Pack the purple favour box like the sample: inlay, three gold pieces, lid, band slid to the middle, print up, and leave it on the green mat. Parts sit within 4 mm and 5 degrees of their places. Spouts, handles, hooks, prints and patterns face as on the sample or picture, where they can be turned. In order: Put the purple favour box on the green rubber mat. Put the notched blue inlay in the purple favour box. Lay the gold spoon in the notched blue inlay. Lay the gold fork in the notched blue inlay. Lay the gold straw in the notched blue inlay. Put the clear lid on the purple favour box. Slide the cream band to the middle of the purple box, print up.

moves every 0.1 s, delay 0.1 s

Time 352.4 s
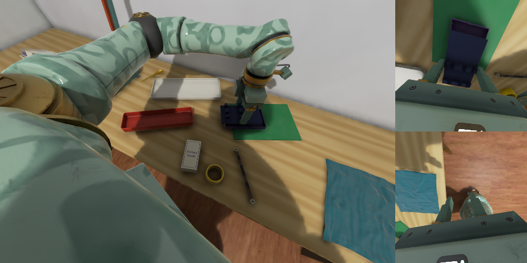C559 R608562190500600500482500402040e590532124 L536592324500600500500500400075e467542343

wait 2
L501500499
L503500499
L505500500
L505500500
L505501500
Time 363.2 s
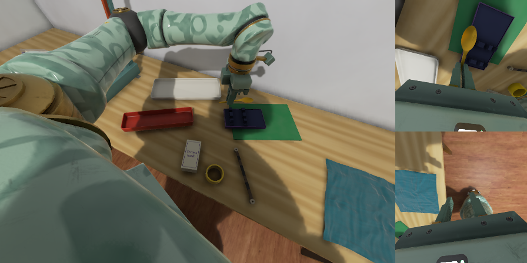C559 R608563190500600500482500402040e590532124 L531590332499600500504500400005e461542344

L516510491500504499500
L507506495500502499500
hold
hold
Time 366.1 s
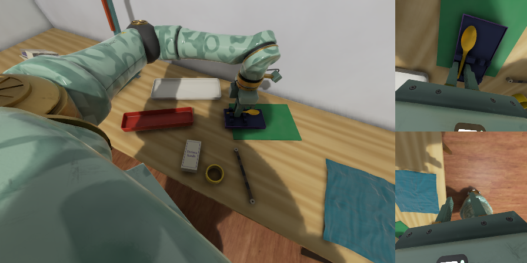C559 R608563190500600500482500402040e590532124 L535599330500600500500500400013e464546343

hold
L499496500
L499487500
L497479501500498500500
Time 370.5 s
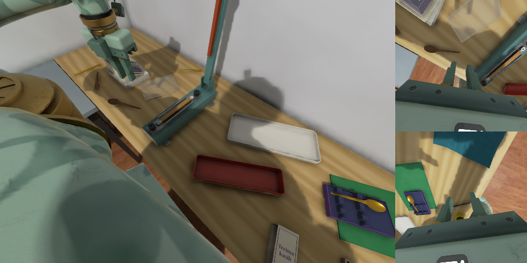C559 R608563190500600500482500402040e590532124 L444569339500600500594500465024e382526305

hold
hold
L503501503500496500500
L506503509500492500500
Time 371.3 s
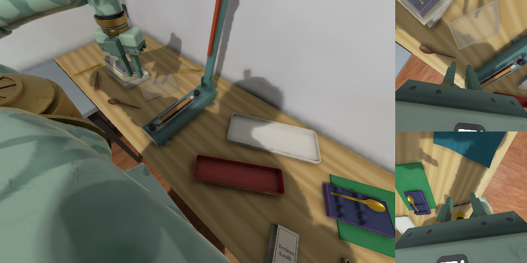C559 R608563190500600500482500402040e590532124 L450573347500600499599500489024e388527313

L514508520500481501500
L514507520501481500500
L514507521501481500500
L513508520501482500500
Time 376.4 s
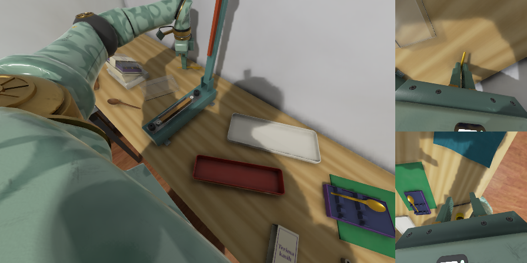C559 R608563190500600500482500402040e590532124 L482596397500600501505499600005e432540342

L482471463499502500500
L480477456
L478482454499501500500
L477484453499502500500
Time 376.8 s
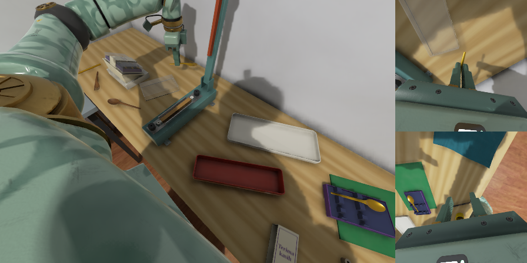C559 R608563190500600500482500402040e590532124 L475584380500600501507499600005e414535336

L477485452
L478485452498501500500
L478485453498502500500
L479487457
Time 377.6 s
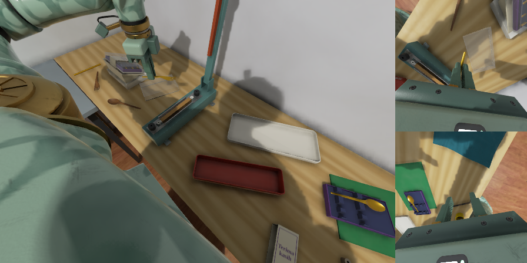C559 R608563190500600500482500402040e590532124 L459574346500600500511500599005e393528319

hold
hold
B500498500
B499492498
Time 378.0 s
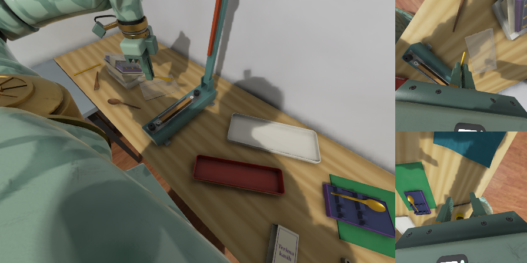C559 R608562190500600500482500402040e590532124 L459574346500600500511500599005e393528319

L500499499 B497484495
B495475492
B494467490
B493460488
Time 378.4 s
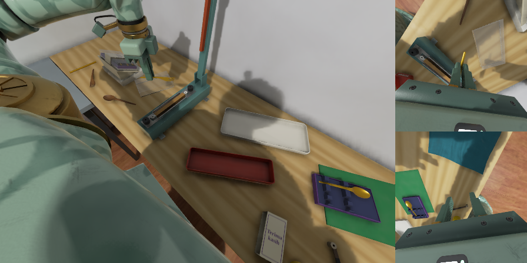C559 R608562190500600500482500402040e590532124 L459574346500600500511500599005e393528319

B492455486
B491450484
B490446483
B489443482
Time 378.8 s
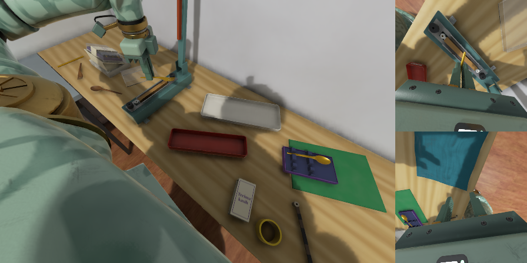C559 R608562190500600500482500402040e590532124 L459574346500600500511500599005e393528319

B489441482
B489442482
B490443483
B490446483
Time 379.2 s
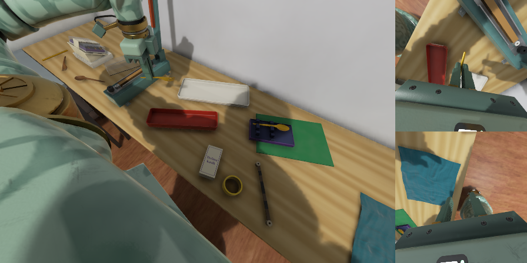C559 R608563190500600500482500402040e590532124 L459574346500600500511500599005e393528320

B491449484
B492454486
B493461488
B494468490
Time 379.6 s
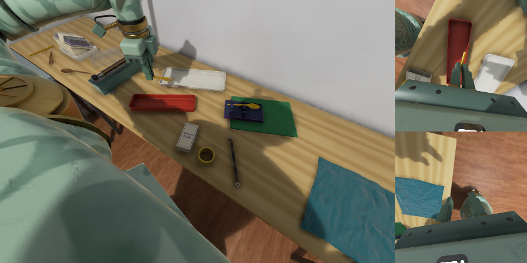C559 R608563190500600500482500402040e590532124 L459574346500600500511500599005e393528320

B496476492
B497484495
B498492498
hold
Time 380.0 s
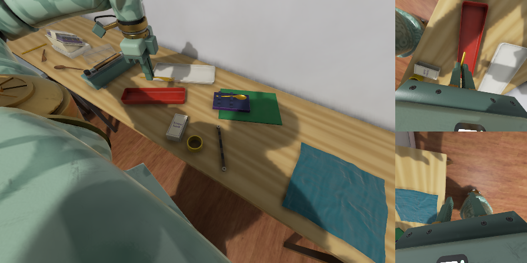C559 R608563190500600500482500402040e590532124 L459574346500600500511500599005e393528320

hold
hold
hold
L508501499
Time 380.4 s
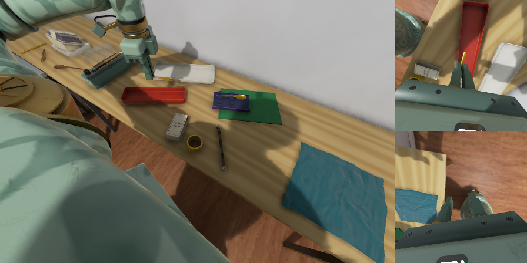C559 R608563190500600500482500402040e590532124 L459574346500600500511500599005e393528319

L518504499
L529507499
L538508498
L543509497
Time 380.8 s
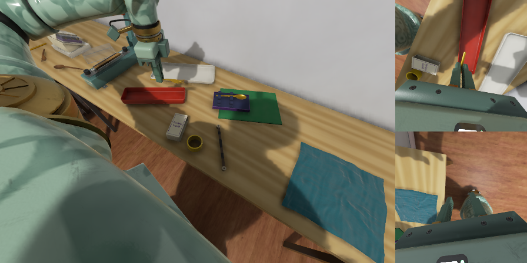C559 R608563190500600500482500402040e590532124 L472577346500600500511500599005e403531328

L545510498
L545511498
L546511498
L546510497
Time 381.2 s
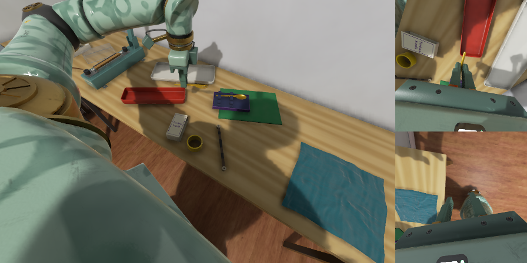C559 R608563190500600500482500402040e590532124 L492582345500600499511501599005e421538339

L546510497
L545511498501500500500
L545512498
L542513498
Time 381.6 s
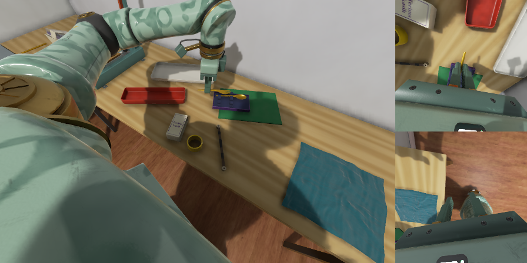C559 R608563190500600500482500402040e590532124 L512587344499600499511501599005e442544344

L537514499
L527513499
L516510500
L507505500
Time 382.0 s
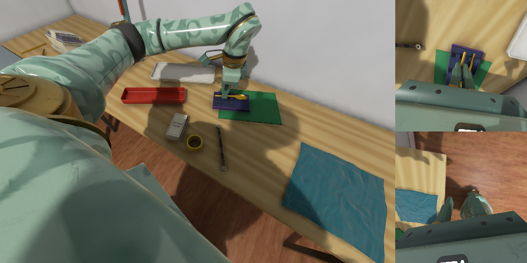C559 R608563190500600500482500402040e590532124 L525593344500600500511500599005e454547344

hold
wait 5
L500500500
L500502499501501500500
L499504499
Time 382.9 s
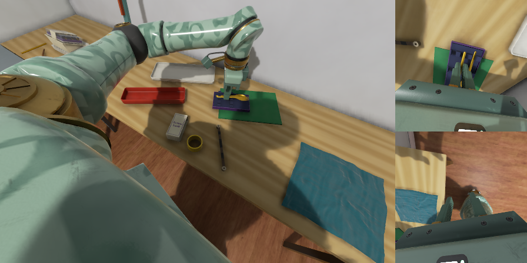C559 R608563190500600500482500402040e590532124 L526593344500600500511500599005e455548344

L499505499
L500505500
L500504500
L500504499
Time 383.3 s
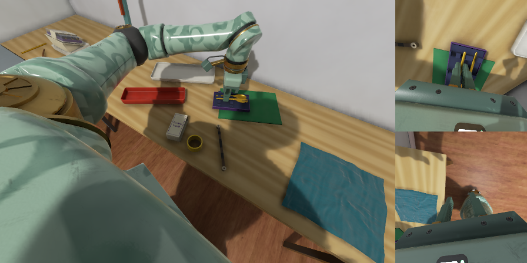C559 R608563190500600500482500402040e590532124 L526596344500600501512499599005e454549343

L499505499
L499505500
L500504500
L500504500
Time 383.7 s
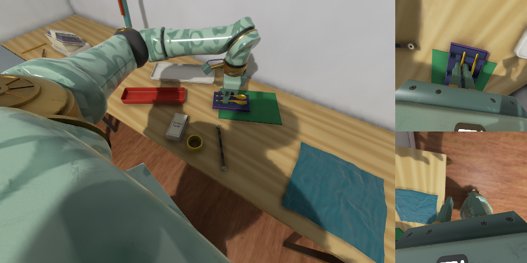C559 R608563190500600500482500402040e590532124 L525598344500600501512499599005e454550343

L499505500
L499499500
hold
hold
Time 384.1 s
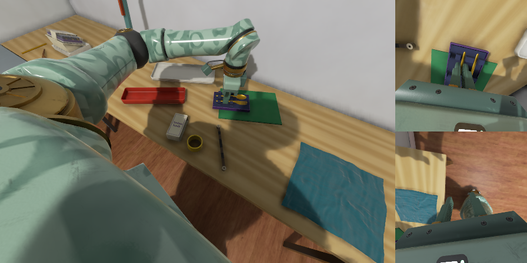C559 R608563190500600500482500402040e590532124 L526598344500600501512499599005e454550343

hold
hold
hold
L500500499500500500510
L500500499500500500505
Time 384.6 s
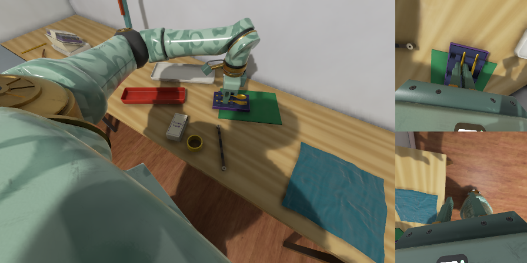C559 R608563190500600500482500402040e590532124 L526598344500600501512499599007e454550343

L500499500
hold
L499495500
L499487500
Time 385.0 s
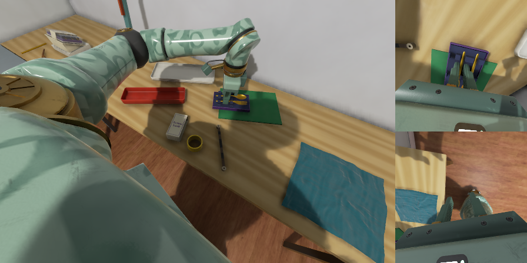C559 R608563190500600500482500402040e590532124 L526598344500600501512499599010e454550343

L497479501500503500500
L491474502500507500500
L481475506499511500514
L467480511499514500500
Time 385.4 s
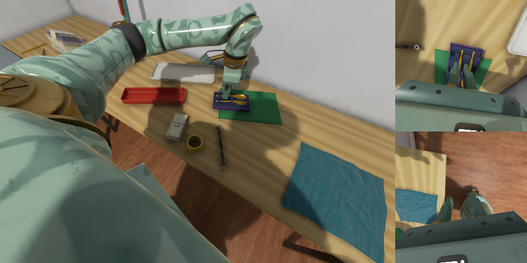C559 R608563190500600500482500402040e590532124 L523589345500600501519499598011e450544344

L458485514500516500500
L455486514500517500500
L455486515499517500500
L455486515499516500500
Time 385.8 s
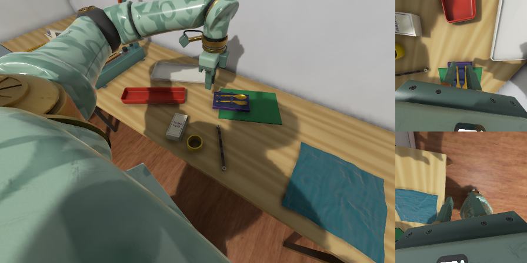C559 R608563190500600500482500402040e590532124 L504582351500600500543499590024e431538343

L455487515500516500500
L455486514500517500500
L455486515499517501500
L456486515499516501500
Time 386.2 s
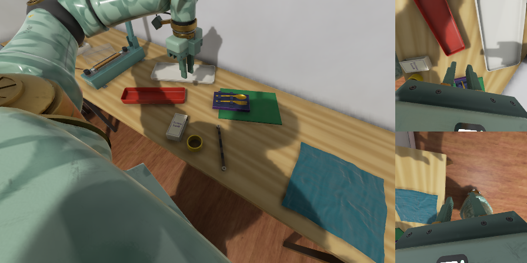C559 R608563190500600500482500402040e590532124 L484576357501600500565500576024e415533336

L456486515500516500500
L456486515500517500500
L456487514500517500500
L458487513500516500500
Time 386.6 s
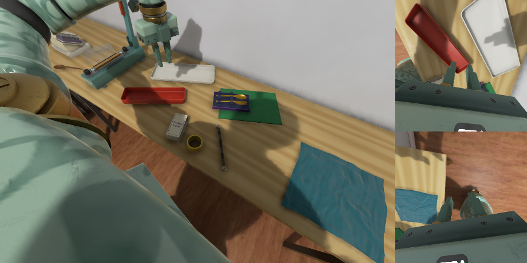C559 R608563190500600500482500402040e590532124 L464570363500600499582500557024e402531328

L465489511500513501500
L475492508500509501500
L485496505500506500500
L494498502
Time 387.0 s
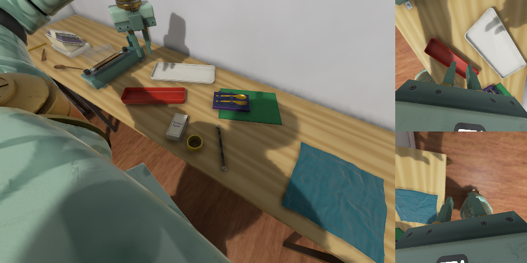C559 R608563190500600500482500402040e590532124 L451566368500600499591500542024e397530324

hold
hold
hold
hold
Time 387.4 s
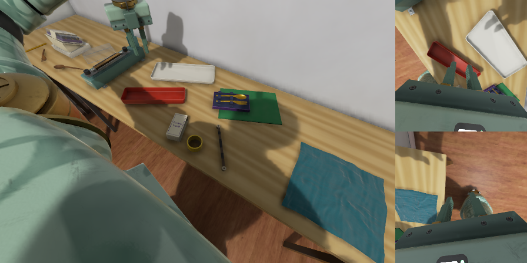C559 R608563190500600500482500402040e590532124 L450566368500600499591500541024e397530323

B500502500
B500507502
B500515504
B499524507
B499532509
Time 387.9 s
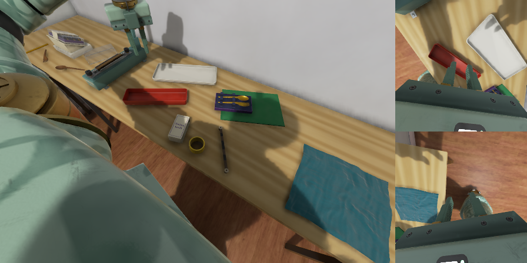C559 R608563190500600500482500402040e589532126 L450566368500600500591500541024e395530325

B499539511
B499546512
B499551514
B499555515
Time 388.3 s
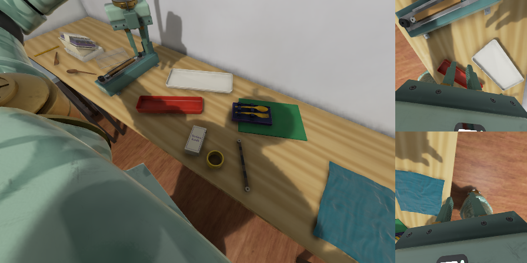C559 R608563190500600500482500402040e588532127 L450566368500600500591500541024e394530325

B498559516
B498562517
B498563518
B498563517
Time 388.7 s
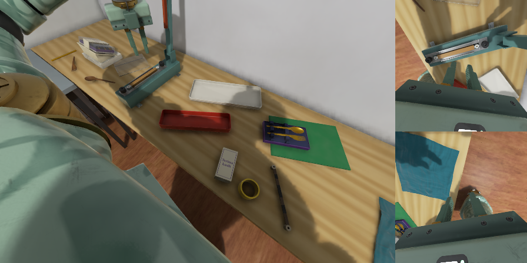C559 R608563190500600500482500402040e588532127 L450566368500600500591500541024e394530325

B498562517
B498560517
B498557516
B499552514
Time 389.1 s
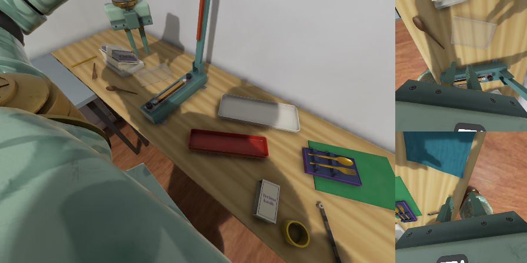C559 R608563190500600500482500402040e588532127 L450566368500600499591500541024e394530325

B499547513
B499540511
B499533509
B499526507
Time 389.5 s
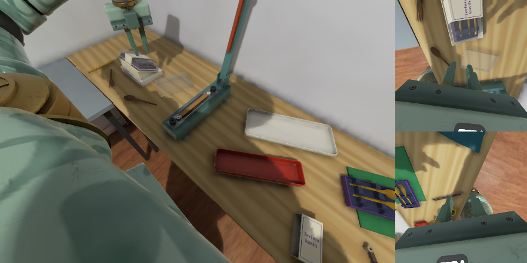C559 R608562190500600500482500402040e589532125 L450566368500600499591500541024e396530324

B500518505
B500510503
hold
hold
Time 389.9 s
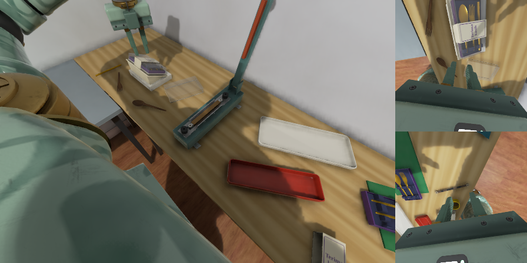C559 R608562190500600500482500402040e590532124 L450566368500600499591500541024e397530323

hold
hold
hold
hold
